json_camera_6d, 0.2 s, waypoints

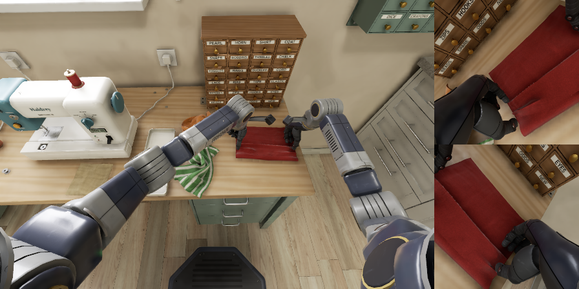R 303 -4 785, 6 80 60, -17 -59 79, 31, tips 15 24 125, 21 71 125, 4 70 125, -12 71 122, -27 73 110. L 88 -6 786, -5 80 60, -14 59 -79, 19, tips 15 -24 124, 15 -72 126, 6 -43 74, -10 -40 66, -21 -40 59. Base. Head 0 55. Camera 904, 0 -57 -82
{"right": {"position": [0.303, -0.004, 0.785], "rotation": [-0.984, 0.149, -0.099, -0.168, -0.587, 0.792], "gripper": 0.031, "thumb": [0.015, 0.024, 0.125], "index": [0.021, 0.071, 0.125], "middle": [0.004, 0.070, 0.125], "ring": [-0.012, 0.071, 0.122], "little": [-0.027, 0.073, 0.110]}, "left": {"position": [0.088, -0.006, 0.786], "rotation": [0.990, 0.118, -0.081, -0.136, 0.594, -0.793], "gripper": 0.019, "thumb": [0.015, -0.024, 0.124], "index": [0.015, -0.072, 0.126], "middle": [0.006, -0.043, 0.074], "ring": [-0.010, -0.040, 0.066], "little": [-0.021, -0.040, 0.059]}, "base": [0.000, 0.000, 0.000], "head": [0.001, 0.961]}

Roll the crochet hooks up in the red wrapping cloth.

{"right": {"position": [0.301, -0.017, 0.778], "rotation": [-0.985, 0.141, -0.095, -0.163, -0.623, 0.765], "gripper": 0.036, "thumb": [0.015, 0.021, 0.125], "index": [0.021, 0.073, 0.125], "middle": [0.004, 0.073, 0.125], "ring": [-0.012, 0.074, 0.122], "little": [-0.027, 0.076, 0.110]}, "left": {"position": [0.088, -0.018, 0.779], "rotation": [0.990, 0.117, -0.082, -0.138, 0.628, -0.766], "gripper": 0.022, "thumb": [0.015, -0.021, 0.124], "index": [0.015, -0.073, 0.125], "middle": [0.006, -0.043, 0.074], "ring": [-0.010, -0.040, 0.066], "little": [-0.021, -0.040, 0.059]}, "base": [0.000, 0.000, 0.000], "head": [0.001, 0.961]}
